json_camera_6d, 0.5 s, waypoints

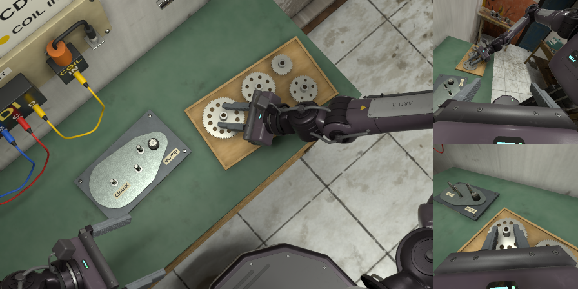R 22 -64 1356, -79 -8 60, 23 -96 18, 33. L -132 178 1041, 80 -28 52, 54 71 -45, 110. Camera 1366, 0 -18 -98
{"right": {"position": [0.022, -0.064, 1.356], "rotation": [-0.560, -0.284, -0.779, 0.234, -0.955, 0.180], "gripper": 0.033}, "left": {"position": [-0.132, 0.178, 1.041], "rotation": [0.242, -0.648, -0.722, 0.544, 0.707, -0.452], "gripper": 0.110}}

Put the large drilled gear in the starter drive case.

{"right": {"position": [0.019, -0.065, 1.358], "rotation": [-0.559, -0.278, -0.781, 0.235, -0.957, 0.171], "gripper": 0.000}, "left": {"position": [-0.131, 0.179, 1.041], "rotation": [0.242, -0.647, -0.723, 0.544, 0.707, -0.451], "gripper": 0.110}}
